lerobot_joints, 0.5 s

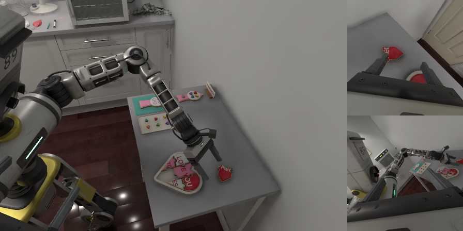R joints 59 39 8 122 -54 86 23, 279 -147 442, 2 98 -18, 92 -9 -39, 110. L joints 103 41 -126 91 -110 23 41, 611 171 67, 62 -32 -72, -46 -89 0, 88. Torso joints 396. Base. Camera 521 -296 790, -9 70 -71, 99 16 3
{"right_j1.pos": 59.2, "right_j2.pos": 38.8, "right_j3.pos": 7.7, "right_j4.pos": 122.5, "right_j5.pos": -53.8, "right_j6.pos": 86.2, "right_j7.pos": 23.4, "right_grip.pos": 100, "left_j1.pos": 103.2, "left_j2.pos": 40.8, "left_j3.pos": -125.7, "left_j4.pos": 90.6, "left_j5.pos": -109.6, "left_j6.pos": 23.2, "left_j7.pos": 40.5, "left_grip.pos": 80, "t1.pos": 396.1, "forward.pos": 0.0, "left.pos": 0.0, "turn_left.pos": 0.0}

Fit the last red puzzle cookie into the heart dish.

{"right_j1.pos": 59.5, "right_j2.pos": 38.9, "right_j3.pos": 7.6, "right_j4.pos": 122.4, "right_j5.pos": -53.8, "right_j6.pos": 86.2, "right_j7.pos": 23.5, "right_grip.pos": 100, "left_j1.pos": 95.5, "left_j2.pos": 34.9, "left_j3.pos": -118.3, "left_j4.pos": 83.6, "left_j5.pos": -129.2, "left_j6.pos": 38.7, "left_j7.pos": 71.7, "left_grip.pos": 80, "t1.pos": 395.0, "forward.pos": -0.3, "left.pos": 0.0, "turn_left.pos": 0.0}
